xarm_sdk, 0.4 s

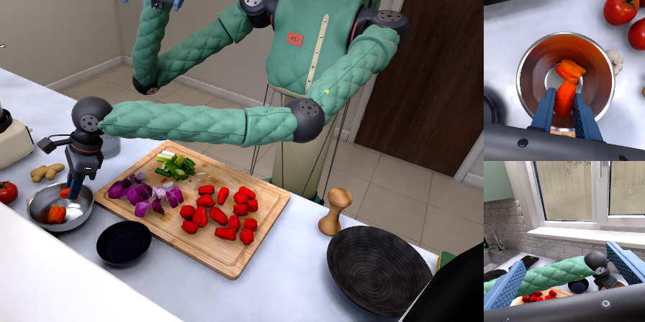R 685 -246 470, 86 51 -7, 51 -85 10, 110. L 1018 -251 94, 37 -21 -91, -49 -87 0, 24. Camera 1350 366 695, -70 -34 -63, -49 87 8
right.set_servo_cartesian([685.3, -246.5, 470.0, 126.2, -83.0, 84.5])
right.set_gripper_position(850)
left.set_servo_cartesian([1017.9, -251.2, 93.8, -179.8, -24.9, -29.6])
left.set_gripper_position(189)

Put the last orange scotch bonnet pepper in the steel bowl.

right.set_servo_cartesian([685.8, -246.1, 469.8, 125.8, -83.0, 84.8])
left.set_servo_cartesian([1017.7, -252.9, 44.7, -179.9, -24.9, -29.6])
left.set_gripper_position(156)
